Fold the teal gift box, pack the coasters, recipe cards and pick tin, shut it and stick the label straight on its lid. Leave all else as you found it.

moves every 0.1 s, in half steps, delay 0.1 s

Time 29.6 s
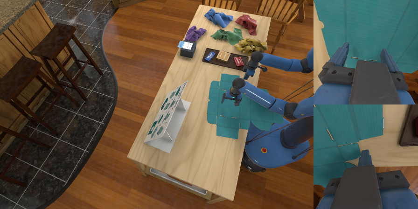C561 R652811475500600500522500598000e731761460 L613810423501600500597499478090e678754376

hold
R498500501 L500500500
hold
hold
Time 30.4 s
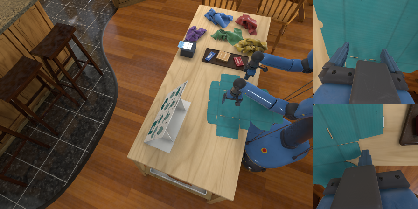C561 R653811475500600500522500598000e731761460 L614810422500600500598500478090e678754375

L509554491501496502500
L503544496501498502500
L500534500
L499524503
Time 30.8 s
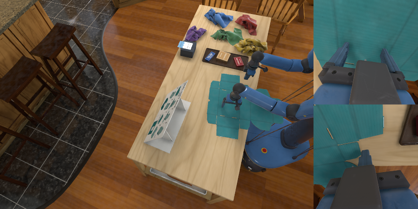C561 R653811475500600500522500598000e731761460 L615820421500600500598500480090e680755374

L496512505
L493510508
hold
L494510505
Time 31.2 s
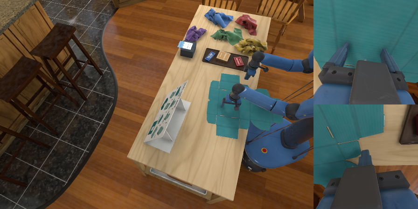C561 R653810475500600500522500598000e731761460 L615822421500600500598500480090e679754375

hold
hold
R496530502 L500514500
R495560503500498500500 L500516500
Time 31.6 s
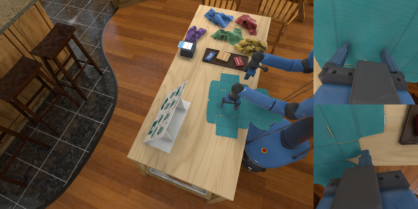C561 R653811475499600500522500598000e731761460 L614822422500600500598500480090e678754375

R496560502
R497544499
R494524488
R493508477
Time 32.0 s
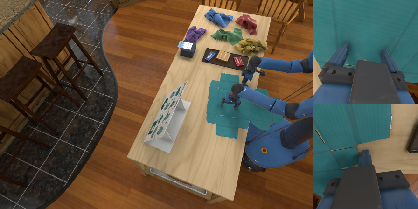C561 R653823475500600500521500598000e731761460 L614822422500600500598500480090e678754375

R493498481
R496494493
R495492496
R495492496
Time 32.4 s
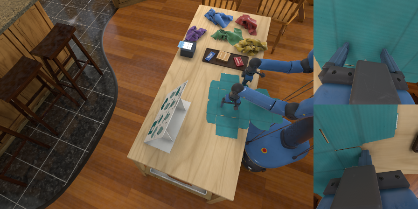C561 R652822472500600501521499598000e731761460 L614822422500600500598500480090e678754375

R495490496
R495488496
R496480493
R494472489
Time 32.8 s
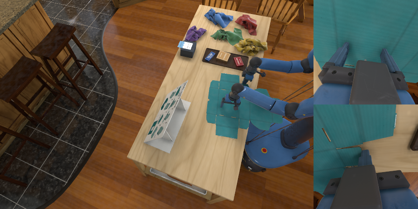C561 R652820472500600501521499598000e731761460 L614822422500600500598500480090e678754376

R494466483
R493466477
R492468471
R489472465
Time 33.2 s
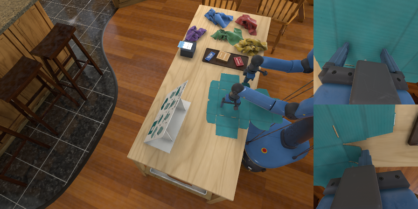C561 R651812469500600501521499598000e731761460 L614822422500600500598500480090e678754375

R486484451
R484496438
R483502437
R485508440
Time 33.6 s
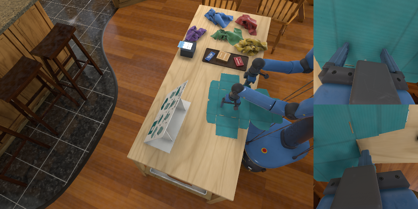C561 R649809458499600501521499598000e729761460 L614822422500600500598500480090e678754375

R486522447
R488536455
R490548467
R493552479
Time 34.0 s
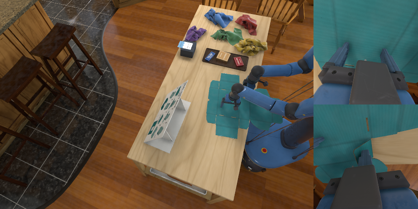C561 R647814447500600501521500598000e726760459 L614822422500600500598500480090e678754375

R494536489
hold
hold
R499496507
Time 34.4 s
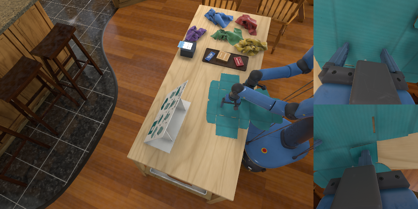C561 R646820445500600500521500598000e725760459 L614822422500600500598500480090e678754375

R502476539
R501456572
R479458585501500502500
R452472586
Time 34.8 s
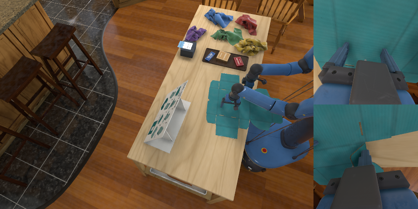C561 R646814455499600500521500598000e726761460 L614822422500600500598500480090e678754376

R427488576501500502500
R410502562502500504500
R405508556502500504500
R403508557502500504500
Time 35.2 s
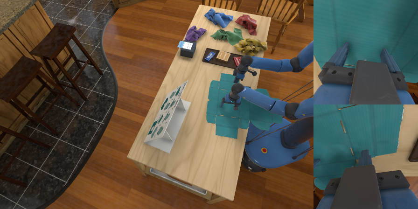C561 R633812469497600500521501598000e713759462 L614822422500600500598500480090e678754375

R403508557502500504500
R406512553502500504500
R417524548502500504500
R431536540
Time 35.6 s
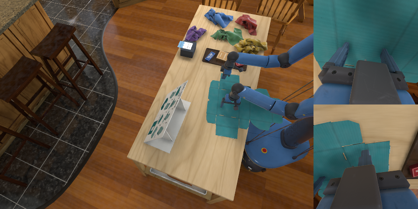C561 R610814482495600501521500598000e694753467 L614822422500600500598500480090e678754375

R456542525
R479542507
R491528487
R493510477
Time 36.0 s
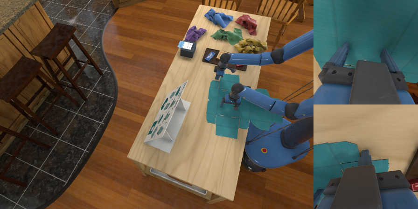C561 R602822486494600501521500598000e682746470 L614822422500600500598500480090e678754375

R495500482
R495496491
R496496493
R498496492
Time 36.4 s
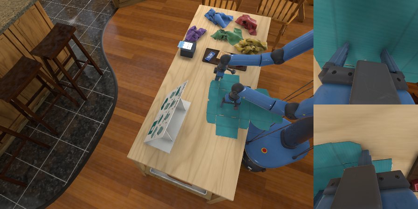C561 R602822484494600502521499598000e682746469 L614822422500600500598500480090e678754375

R498494492
R498490492
R497482490
R497474486
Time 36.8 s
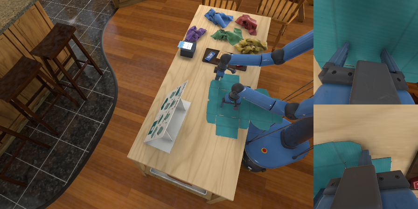C561 R601819483494600502521499598000e682747469 L614822422500600500598500480090e678754375

R494470480498500501500
R493468474499500503500
R492468468
R491474462497498504500
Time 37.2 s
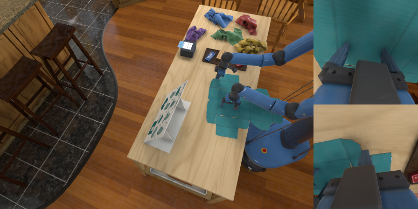C561 R601812480492600503521499598000e684748467 L614822422500600500598500480090e678754375

R490486449499498507500
R487498439499500507500
R484502438501500506500
R484508438502500508500
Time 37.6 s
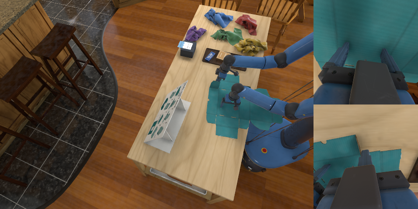C561 R599808470488599503521500598000e685749463 L614822422500600500598500480090e678754375

R487524444502500508500
R488538455501500506500
R491550469
R493554479499500503500
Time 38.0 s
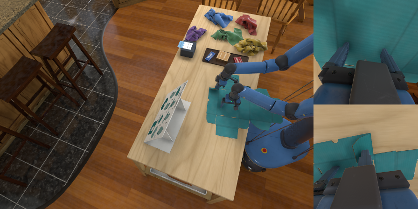C561 R596814457482598505521499598000e686749459 L614822422500600500598500480090e678754375

R497538490
hold
hold
hold
hold
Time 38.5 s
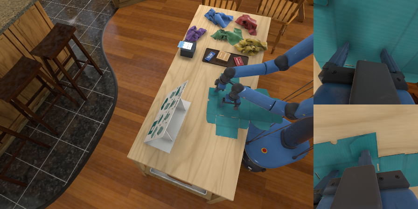C561 R596820455481598504521500598000e685749458 L614822422500600500598500480090e678754375

hold
R496502502
R495504503
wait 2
R496472505502480499500 L492484493500486500500
R497440504503460496500 L480456483501470502460
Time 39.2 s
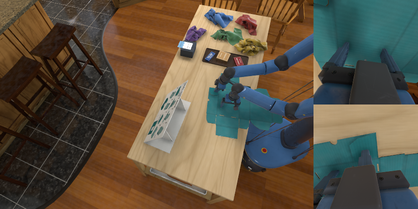C561 R596820455482598504521500598000e685748458 L614822422500600500598500480090e678754376

R507432496505440493500 L466452468504450503460
R520442487506426490540 L458470454503432501460
R535464475506420490540 L453486448503424501500
R543488466506418490540 L452496446502424504500
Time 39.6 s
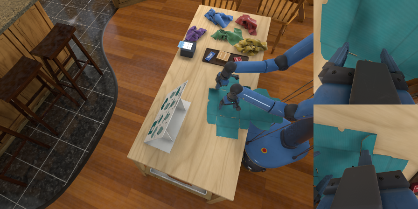C561 R597807455485599500479497598000e686749458 L607814415499600501599501516090e676754373

R548508462506418490540 L450500447502424504460
R548516462506418490540 L448500448503424501460
R548520462506418490540 L449500445503424501460
R545526465504422491540 L451500444502424504460
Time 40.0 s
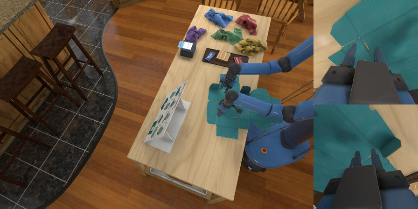C561 R607807447493600498426496567038e691752456 L596814404497600502573501568050e671752370

R539538471503436494538 L452502446502424504460
R532550475503452494500 L453508448501432502467
R519554485503474496500 L456520453501460502500
R506550495 L466532461500486500500
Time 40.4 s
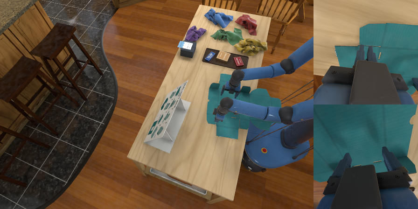C561 R616815440500600500403500524090e695753454 L586815392494600501526500596010e665750368

R502540499 L479536477
R502526499 L492534493
R502522499 L502522512
L504508525
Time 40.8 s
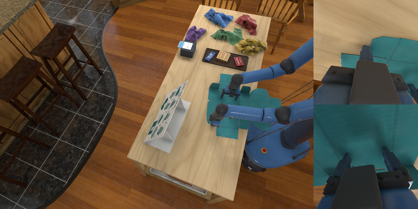C561 R617822440500600500402500520090e695753454 L581822386494600501520500598000e660747367

L500500522
L502496517
L503494514
L503494514
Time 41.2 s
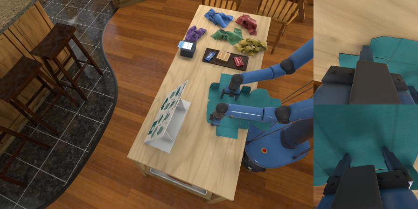C561 R617822440500600501402500520090e694753454 L581822387494600499520502598000e660747368

L501492515
L501490515
L504482516
L503474519504502500500
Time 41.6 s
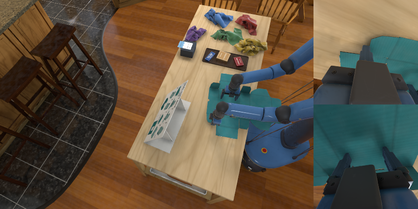C561 R617822440500600501402500521090e694753454 L581820388493600499520502598000e660747368

L504470525
L507468530504500500500
L508470537504500503500
L509476543505502504500
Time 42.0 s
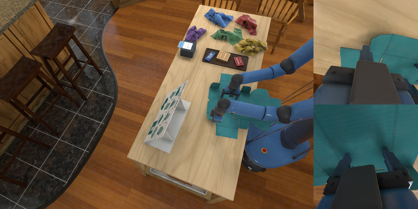C561 R617822440500600501402500521090e694753454 L582812391492600500520501598000e662748368

L511488555505502504500
L514502567505500504500
L512504566504500507500
L512508562502500508500
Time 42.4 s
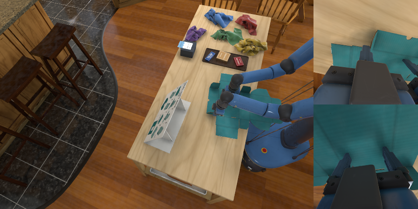C561 R617822440500600500402500521090e694753454 L584808402488599502520501598000e665749371

L508522554502500508500
L506538546503500505500
L504550534502500504500
L503554523502500504500
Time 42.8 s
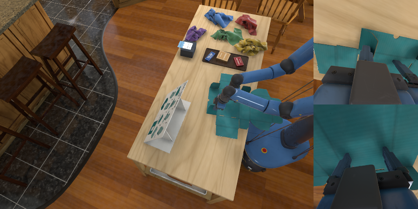C561 R617822440500600500402500521090e694753454 L587813414483598503520500598000e667749375

L501536511
L499514503
hold
L496498493
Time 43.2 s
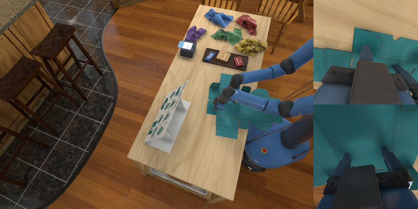C561 R617822440500600500402500521090e694753454 L587820417481598504520500598000e667749376

L491478462499500498500
L491458430497500495500
L512460415498500492500
L542474415499500489500
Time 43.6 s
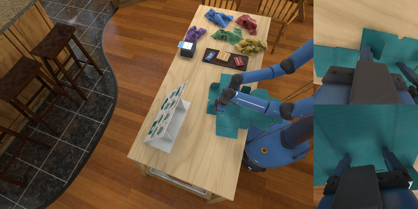C561 R617822440500600500402500521090e694753454 L587815409482598503520500598000e669751373

L570490426498500488500
L585502438496500488500
L591510444495500487500
L593512445495500487500
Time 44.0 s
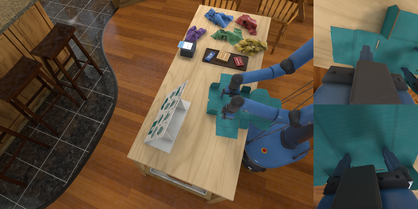C561 R617822440500600500402500521090e694753454 L601811393490599502520500598000e682757364

L593512445498500488500
L590516447498500488500
L579526452
L563538461498500496500
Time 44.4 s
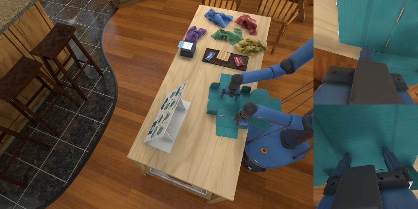C561 R617822440500600500402500521090e694753454 L622813381498600501520500598000e698760357

L537546476
L514544493
L504528512
L503510523
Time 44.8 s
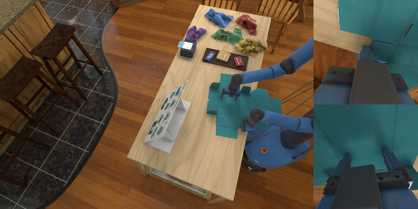C561 R617822440500600500402500521090e694753454 L631822375499600500521500598000e708761354

L499498521
L498496517
L497492513
L497490513
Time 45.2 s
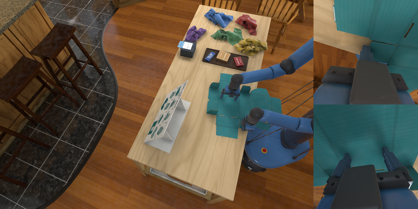C561 R617822440500600501402500520090e694753454 L632822377500600498520502598000e708761354

L497490515
L497490515
L497482515
L498472517
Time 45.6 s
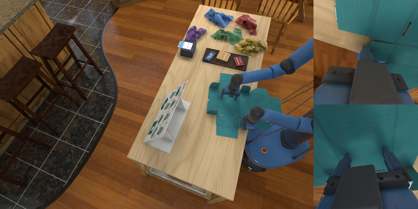C561 R617822440500600501402500520090e694753454 L632820378500600498520502598000e708761354

L499466525
L500466531
L501468538
L502474544
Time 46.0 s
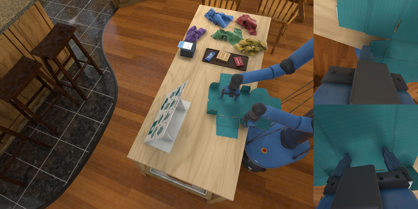C561 R617822440500600501402500520090e694753454 L633813380500600498520502598000e708761355

L505486554
L507500566
L509512570
L508508563
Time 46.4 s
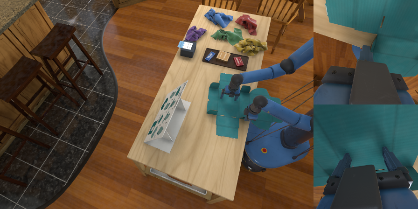C561 R617822440500600500402500520090e694753454 L635808391500600499521501598000e705761356

L508520554
L507536548
L505550536
L502552521
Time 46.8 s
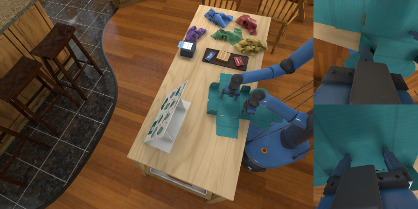C561 R617822440500600500402500520090e694753454 L637813403500600499521501598000e702760358

L500534509
hold
L497504499
hold
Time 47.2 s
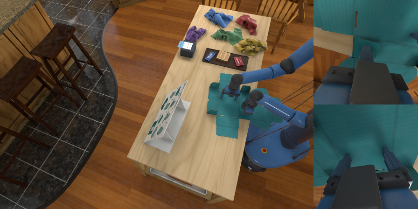C561 R617822440500600500402500520090e694753454 L638820406500600500520500598000e702760358

hold
hold
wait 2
L494502501
hold
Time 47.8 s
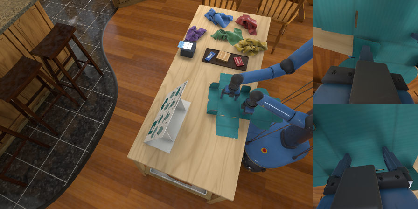C561 R617822440500600500402500520090e694753454 L638820406500600500520500598000e702760358

hold
hold
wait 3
L492470472500506500540
L487436444498518501540
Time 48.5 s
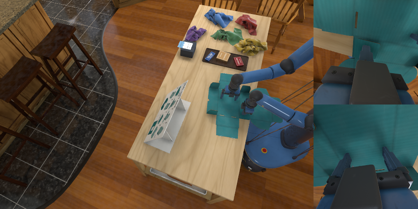C561 R617822440500600500402500520090e694753454 L637820406500600500520500598000e701760359

L484424434497544504540
L480428440495570507540
L463438467493584508540
L444454495493588508540
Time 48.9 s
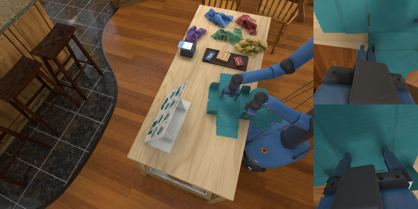C561 R617822440500600500402500520090e694753454 L635805394496600499549503587016e705761356

L421478516493588508540
L407500525493586508540
L402510528494584510529
L402510528494582510500
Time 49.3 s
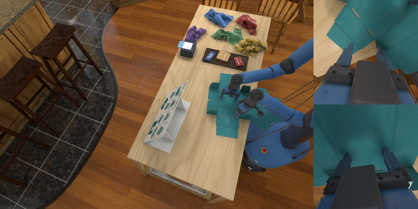C561 R617822440500600500402500520090e694753454 L619799395489599499592511538074e695760361

L401510531495572507500
L399512532497556506500
L399512532498532505500
L405516529
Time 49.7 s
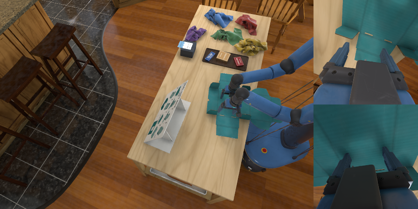C561 R617822440500600500402500520090e694753454 L598801402484599503598517486089e679756367

L426540522
L451564514
L474572507
L492564502
